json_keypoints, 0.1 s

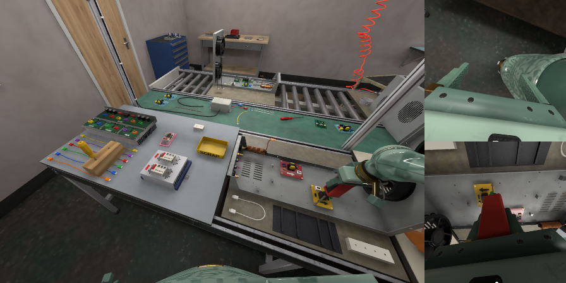R 362 -480 982, 23 -4 -97, 15 99 0, 42. L 111 326 673, 37 -11 -92, -26 -97 1, 110. Base. Head -2 45. Camera 117 -1 1472, 71 -2 -71, -3 -100 0
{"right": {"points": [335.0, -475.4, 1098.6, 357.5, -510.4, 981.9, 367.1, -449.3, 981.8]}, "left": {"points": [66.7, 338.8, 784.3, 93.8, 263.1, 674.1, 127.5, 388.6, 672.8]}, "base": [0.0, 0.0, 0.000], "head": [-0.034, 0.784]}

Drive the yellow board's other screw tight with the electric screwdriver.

{"right": {"points": [335.1, -476.2, 1092.0, 360.8, -490.8, 975.2, 364.1, -469.7, 975.3]}, "left": {"points": [67.3, 338.1, 784.6, 94.4, 262.5, 674.3, 128.0, 388.1, 673.0]}, "base": [0.0, -0.1, 0.000]}
